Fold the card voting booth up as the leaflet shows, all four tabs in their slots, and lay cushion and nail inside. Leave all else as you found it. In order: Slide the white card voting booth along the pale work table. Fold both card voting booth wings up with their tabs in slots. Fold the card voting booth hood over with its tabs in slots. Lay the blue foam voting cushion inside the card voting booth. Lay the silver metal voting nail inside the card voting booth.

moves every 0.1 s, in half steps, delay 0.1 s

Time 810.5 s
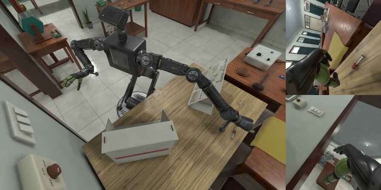C555 R357693409459547422478412458096t515488623i521604625m504606625r487607622l472605602e341675520 L655718331547582532429514569027t516482607i516424608m506456574r490460566l479461559e572653390

R498540499e500540500 L498538499e499542497
R498534499e500536500 L498532499e498536499
R498532499e498534499 L496530499e500534500
R497534501e498536499 L496530501e501536503
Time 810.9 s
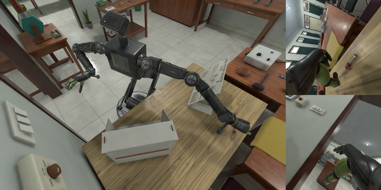C555 R357702409459547422478412458096t515488623i521604625m504606625r487607622l472605602e341683520 L655727331547582532429514569027t516482607i516424608m506456574r490460566l479461559e572661390

R497528501e497534501 L497524501e503532503
R496516499e498522499 L500512500e501520503
R496504499
hold
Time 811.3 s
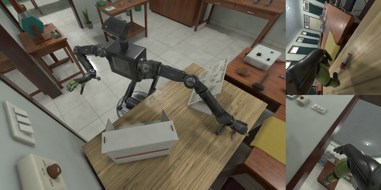C555 R357705409459547422478412458096t515488623i521604625m504606625r487607622l472605602e341688520 L655730331548582532429514569027t516482607i516424608m506456574r490460566l479461559e573665390

hold
hold
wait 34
Lt500498500i500502500
L494500500t500497499
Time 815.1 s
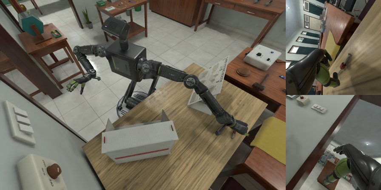C555 R357705409459547422478412458096t515488623i521604625m504606625r487607622l472605602e341688520 L655730331547582532429514569026t516482607i516424608m506456574r490460566l479461559e573665390

L492504499
L492506499499498502500t500497499i500503499m500500499
L492508498t500498500i500503500m500501500
L492508498499498502500t500499500m500500499
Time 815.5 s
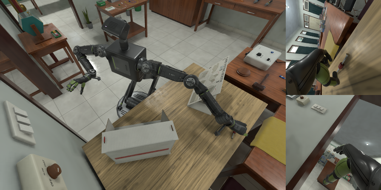C555 R357705409459547422478412458096t515488623i521604625m504606625r487607622l472605602e341688520 L653732331546583532428513568021t516478606i517428607m506457574r490460566l479461559e572666390

L494508500499498502500m500500501
L494506500499498502500t500499500i500503499m500499500
L494506498499500502500t501500500i500501500
L494508498499500502500t501496500i501504499m500500499r500500499l500500499
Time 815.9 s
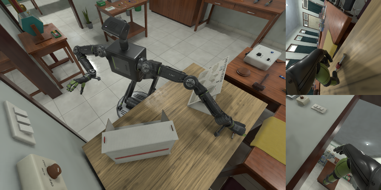C555 R357705409459547422478412458096t515488623i521604625m504606625r487607622l472605602e341688520 L653734331545583532427513567019t516478606i517430607m506456574r490460566l479461559e572667389

L494508500t501499501i500499501m500501500r500500501l500500501
L496508501
L498506499t500501500m500500501r500500501
L498506499
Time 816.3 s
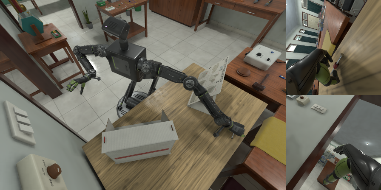C555 R357705409459547422478412458096t515488623i521604625m504606625r487607622l472605602e341688520 L652736331544584532427512567018t517476607i517430608m506457574r490460567l478461560e572669389

L498508499
L498508499
L498508499
L497506501
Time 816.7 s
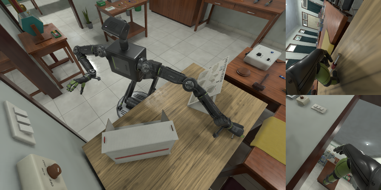C555 R357705409459547422478412458096t515488623i521604625m504606625r487607622l472605602e341688520 L652739331544584532427512567019t517477606i517429608m506456575r490460567l478461560e571671388

L497506501
L498510499
L498498499t500501501
hold
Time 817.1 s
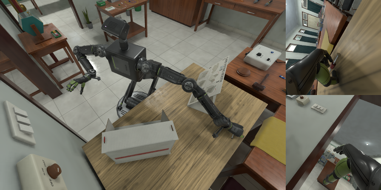C555 R357705409459547422478412458096t515488623i521604625m504606625r487607622l472605602e341688520 L652739331544584532427512567018t516476606i517429608m506456575r490460567l478461560e571671388

hold
Lt501501501
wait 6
Lt501502501
hold
L498500499500500500500
L498500499499500502500t501498501i500504500
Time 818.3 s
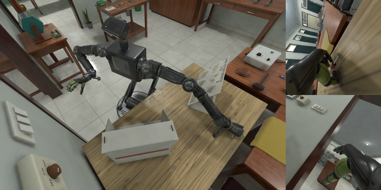C555 R357705409459547422478412458096t515488623i521604625m504606625r487607622l472605602e341688520 L652739331544584532427512567019t517477606i517429608m506456575r490460567l478461560e571671388

Lt501496501i500505500
Lt501496500i501505500
Lt501496500i501505500
Li501505500
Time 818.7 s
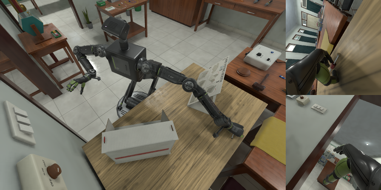C555 R357705409459547422478412458096t515488623i521604625m504606625r487607622l472605602e341688520 L652739331543584532427512567012t517473606i518436608m506456575r490460567l478461560e571671388

Lt501498500i500505500
Lt501497500i500505500
Lt501497500i500505500
Lt501496500i501506500
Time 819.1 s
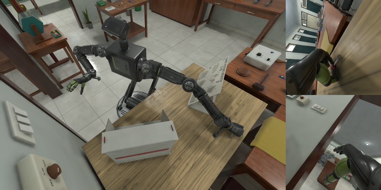C555 R357705409459547422478412458096t515488623i521604625m504606625r487607622l472605602e341688520 L652739331543584532427512567006t517470606i518441609m506456574r490460567l478461560e571671388

Li500501499
Lt501499499i501502498m500500499r500500499l500500499
Lt501497498i501505497m500500497r500500497l501500497
Lt501496498i501506497
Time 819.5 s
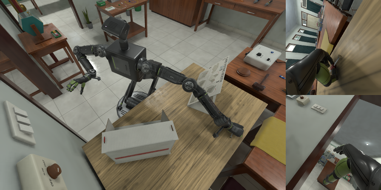C555 R357705409459547422478412458096t515488623i521604625m504606625r487607622l472605602e341688520 L652739331543584532427512567005t517469606i519441608m506456573r490460565l478461559e571671388

L496496499t501497499i501505498m500500497r500500497l501499497
L496492499i501506497m500500497r500500497l501500497
L498482499t500500499i500504498m500500497r500500497
L498472499m500500497r500500497l500500498
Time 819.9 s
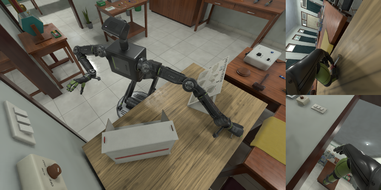C555 R357705409459547422478412458096t515488623i521604625m504606625r487607622l472605602e341688520 L652738331543584532427512567004t518468606i518441608m506456569r490460561l479461555e571670388

L496462499m500500497r500499498
L493456496i501503498l500499499
L491456495
L489462494
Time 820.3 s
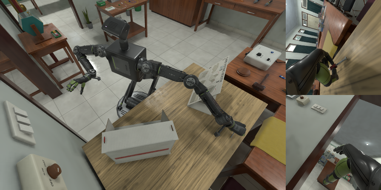C555 R357705409459547422478412458096t515488623i521604625m504606625r487607622l472605602e341688520 L651730330543584532427512567004t518469606i519442608m506456567r490459560l479460554e573664391

L493474496
hold
hold
hold
hold
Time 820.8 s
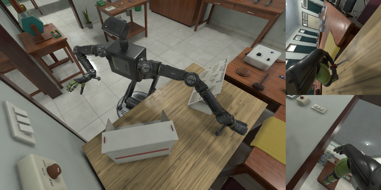C555 R357705409459547422478412458096t515488623i521604625m504606625r487607622l472605602e341688520 L650727329543584532427512567004t518469606i519442608m506456566r490459560l479460554e573663391

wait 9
Lt499498499i500503499
hold
hold
hold
hold
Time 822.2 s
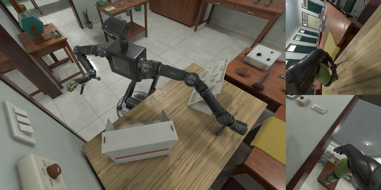C555 R357705409459547422478412458096t515488623i521604625m504606625r487607622l472605602e341688520 L650727329543584532427512567004t517468606i518442608m506456566r490459560l479460554e573663391

hold
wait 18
R498494499e500494500 L496490499e500496500
R498482499e500482500 L496478499e500484500
R498470499e500470500 L498466499e499470497
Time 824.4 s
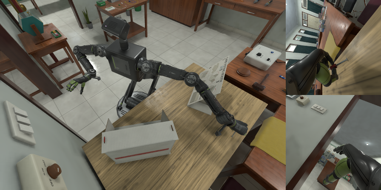C555 R357703409459547422478412458096t515488623i521604625m504606625r487607622l472605602e341686520 L650725329543584532427512567004t517468606i518442608m506456566r490459560l479460554e573661391

R496460501e500460500 L497458501e499460497
R496450501e498454499 L497448501e501454503
R498450499e498458499 L496448501e501458503
R498456499e500462500 L498454499e500462500
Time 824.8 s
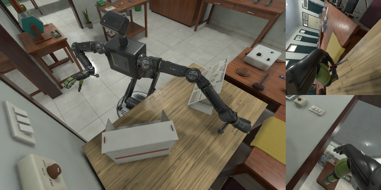C555 R357693409459547422478412458096t515488623i521604625m504606625r487607622l472605602e341676520 L650715329543584532427512567004t517468606i518442608m506456566r490459560l479460554e573651392

R498460499e500462500 L498458499e501464498
R498460499e500462500 L498458499e500462500
R498460499e500460500 L496456501e500460500
R497460501e500458500 L497456501e499458497
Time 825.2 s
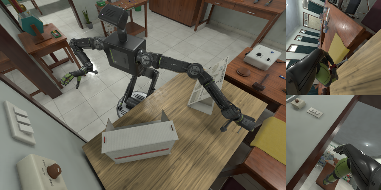C555 R357684409459547422478412458096t515488623i521604625m504606625r487607622l472605602e341667520 L650706329543584532427512567004t517468606i518442608m506456566r490459560l479460554e573642392

R497460501e500460500 L497456501e499460497
R498460499e501462498 L498458499e501464498
R498458499e501460498 L498456499e501462498
R498458499e500458500 L497454501e499458497
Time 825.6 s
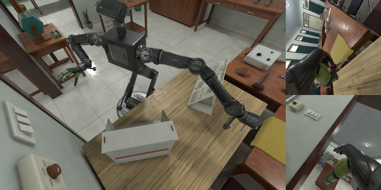C555 R357675409459547422478412458096t515488623i521604625m504606625r487607622l472605602e341658520 L650697329543584532427512567004t517468606i518442608m506456566r490459560l479460554e573633392

R497458501e500458500 L497454501e498456499
R497460501e500460500 L497456501e500460500
R497466501e501464498 L497464501e499466497
R497478501e501474498 L497476501e497474495
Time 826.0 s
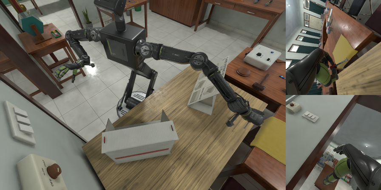C555 R357666409459547422478412458096t515488623i521604625m504606625r487607622l472605602e341649520 L650687329543584532427512567004t517468606i518442608m506456566r490459560l479460554e573624392

R498490499e501488498
L498494499
hold
hold
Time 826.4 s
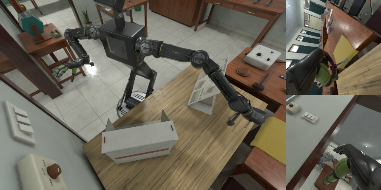C555 R357665408459547422478412458096t515488623i521604625m504606625r487607622l472605602e341648520 L650687329543584532427512567004t517468606i518442608m506456566r490459560l479460554e573623391

hold
hold
L497496501
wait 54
L471496505
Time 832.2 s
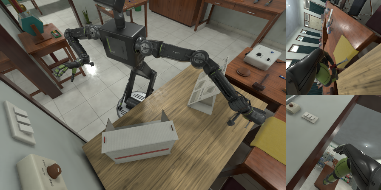C555 R357665409459547422478412458096t515488623i521604625m504606625r487607622l472605602e341648520 L650687329543584532427512567004t517468606i518442608m506456566r490459560l479460554e573622391

L440496510
L417494516499500502500i501505498r499499500
L403494520497502503500t499498499r499499499e509448537
L396498523t499497499i501506497m500499499l500499499e505454535
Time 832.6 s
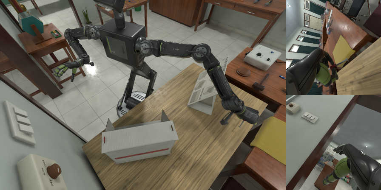C555 R357665409459547422478412458096t515488623i521604625m504606625r487607622l472605602e341648520 L637686331543585532427512568004t517468606i518442608m506456566r490459560l479460554e575610398

L397504528499502504500t499496498m500499498r500499498l500499498
L400512537498502506500i501507496m500499498r500499498
L403518547498502506500t500495497m500500498r500499498
L411526555498502506500m500500498r500499498l500500499
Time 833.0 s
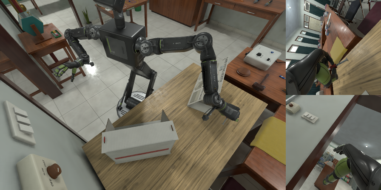C555 R357665409459547422478412458096t515488623i521604625m504606625r487607622l472605602e341648520 L615688338542586529429512569004t517468607i518442608m506455564r490458557l478459552e575602404

L417530564496502505500
L422534567496502507500
L424536568498502508500
L424538568498504506500
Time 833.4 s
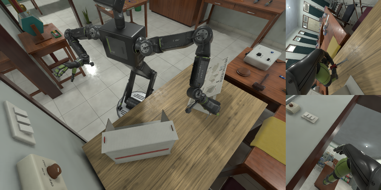C555 R357665409459547422478412458096t515488623i521604625m504606625r487607622l472605602e341648520 L597695352539589525430511570003t517467607i518442608m506455563r490457556l478459551e575598408

R497500501 L424536568498504506500
L421536563498502506500t499497497i501506496
L418538558496502505500t499499498i501505497
L415538550496504505500m500500502r500500501l501500501
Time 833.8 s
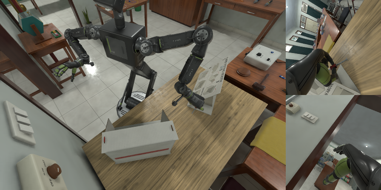C555 R357665409459547422478412458096t515488623i521604625m504606625r487607622l472605602e341648520 L580704367536591522431510572003t517467607i518442608m506455563r490457556l478459551e575601406

L410538545498504506500t499500499i501504498r500501502
L407540535m500500503l501501502
L403540528499500502500r500501502
L400538518499500502500
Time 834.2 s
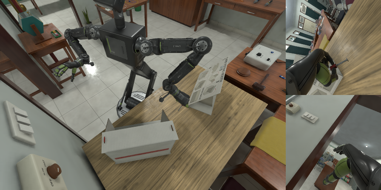C555 R357665409459547422478412458096t515488623i521604625m504606625r487607622l472605602e341648520 L560713376534592520432509573004t517468606i519442608m506455565r490458558l479459553e575616396

L398536509499502502500l500500501
L398536503m500501501
L398534499499500502500
L398528490499502504500
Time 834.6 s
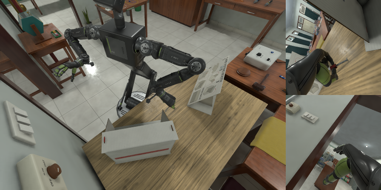C555 R357665409459547422478412458096t515488623i521604625m504606625r487607622l472605602e341648520 L538721378533593519433509573004t517468606i519442608m506456566r490458559l478460554e567640384

L399524482496504505500
L400518472495506509500e432560455
L402512465493506510500e428536450
L408504454490508512500e434522456
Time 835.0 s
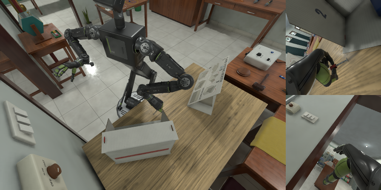C555 R357665409459547422478412458096t515488623i521604625m504606625r487607622l472605602e341648520 L513726371528595514435508575004t517468606i519442608m506456567r490458559l478460554e553655374

L415502445491510514500
L435502435491510516500
L456504427489510515500t500498499
L486506424489510513500t500497498i501505497m500499499r500500499l500500499
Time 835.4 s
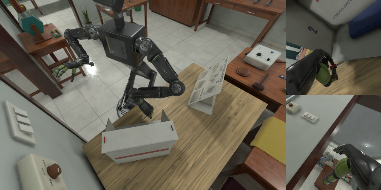C555 R356665409459547422478412458096t515488623i521604625m504606625r487607622l472605602e341648520 L498727359520598507439507579004t517468606i519442608m506456567r490458559l478460554e545657370

L512508424492508512500t500496498m500499498r500499498l500499499
L528510425492506512500i501506497m500499497l500499498
L536510427493506510500t500496497i501507496r500499498
L539510431493506510500m500500498
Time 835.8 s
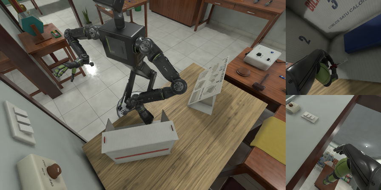C555 R356665409459547422478412458096t515488623i521604625m504606625r487607622l472605602e341648520 L500729342512599500443507582004t517467607i519442608m506455564r490457557l478459552e550652372

L538510432493506510500t500496497l500500499
L531510443493506508500
L525512455494504506500
L517518474497502503500e501496498
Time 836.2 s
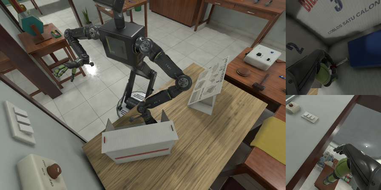C555 R357665409459547422478412458096t515488623i521604625m504606625r487607622l472605602e341648520 L507732328505600495446507584003t517467607i518442608m506455563r490457556l478459551e555649374

L507522490
L501518498i501506497
L501514503t500499498i501504498
L499510502t499499498m500500502r500500501l501500501
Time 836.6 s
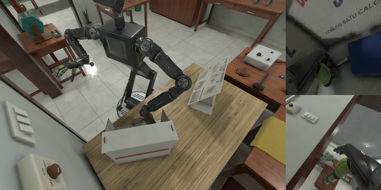C555 R356665409459547422478412458096t515488623i521604625m504606625r487607622l472605602e341648520 L508737325504600494447507584003t517467607i518442608m506455563r490457556l478459551e553650373

L499508502r500501502l501500502
Lm500500503l501501502
L501504503
Lt500498499i501505497m500501500
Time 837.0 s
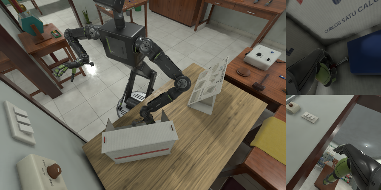C555 R356665409459547422478412458096t515488623i521604625m504606625r487607622l472605602e341648520 L508738325504600494446507584004t517467605i519442608m506455566r490458558l479459553e553651373

Li501506497m500500499r500499499l500499499
Lt500497499m500500498r499499498
Li501507497m500499498
Lt500497499l500500499
Lt500497498
Lm500500499
Lr500499499
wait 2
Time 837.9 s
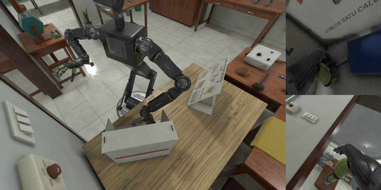C555 R356665409459547422478412458096t515488623i521604625m504606625r487607622l472605602e341648520 L508738325504600494446507584003t517467606i519441608m506455563r490457556l478459551e553651373

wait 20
L502502501t500498499i500505498
L502498501t500499500i500501500
L499484502t500502500i500498500
L499470504t500501500i500499500
L494462513498502499500t500503500i500498500
L487462527498506499500t500501500i500499500
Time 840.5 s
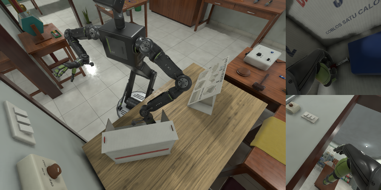C555 R356665408459547422478412458096t515488623i521604625m504606625r487607622l472605602e341648520 L508734326504600494447507584005t517468606i519440609m506455563r490457556l478459551e555648374

L477470547496510499500t499511501i499488499m500501505r500500503l500501503
L469478566494512498500t500504500i499494499m500502507r500502506
L465484575496514499500t499510500i498488499m500502508r501504505l501502504
L464486574496514499500t500504500i499495500m500500506r500502505l501501504
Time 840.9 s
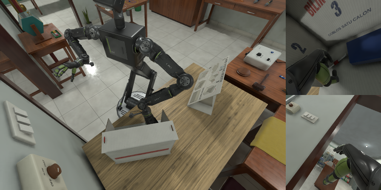C555 R356665409459547422478412458096t515488623i521604625m504606625r487607622l472605602e341648520 L502728337505599490454511588016t517475606i518432608m506457568r490458560l478460554e556648375

L464484574495514496500t498508501i498491500m500499504r500499503l501501504
L463484576495514496500t499504500i499495500m500499503r500499503l501500504e482520492
L463486576496514499500t499507504i499493504r500500502l500500502e476522490
L462486572496514499500t500504503l500500501
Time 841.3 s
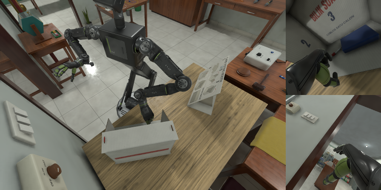C555 R356665409459547422478412458096t515488623i521604625m504606625r487607622l472605602e341647520 L495725353505599486464515592028t515483607i516422608m506456574r490459565l479461559e552653373

L469488564497514497500t499506505i499496505r500501501
L475488551497510497500
L486494529498506499500t500503503i500499502
L497498510
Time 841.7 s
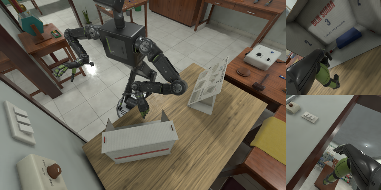C555 R356665409459547422478412458096t515488623i521604625m504606625r487607622l472605602e341648520 L488722366505598483472518594037t515489612i515417614m506456574r490460566l478461559e547659373

hold
hold
hold
hold
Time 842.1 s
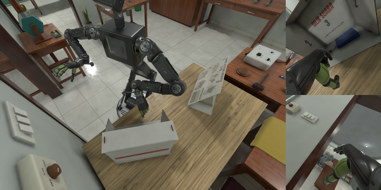C555 R356665409459547422478412458096t515488623i521604625m504606625r487607622l472605602e341648520 L488722366505598483473518595038t515490614i515417614m506456574r490460566l478461559e548659373

L502500501
hold
hold
hold
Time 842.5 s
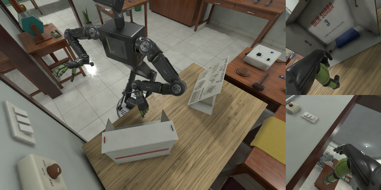C555 R356665409459547422478412458096t515488623i521604625m504606625r487607622l472605602e341648520 L488722366505598483473518595038t515490614i515417614m506456574r490460566l478461559e548659373

hold
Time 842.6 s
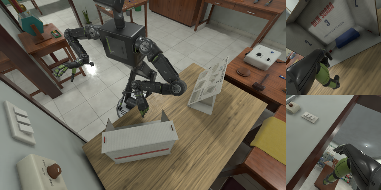C555 R356665409459547422478412458096t515488623i521604625m504606625r487607622l472605602e341648520 L488722366505598483473518595038t515490614i515417614m506456574r490460566l478461559e548659373

hold
hold
hold
hold
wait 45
done
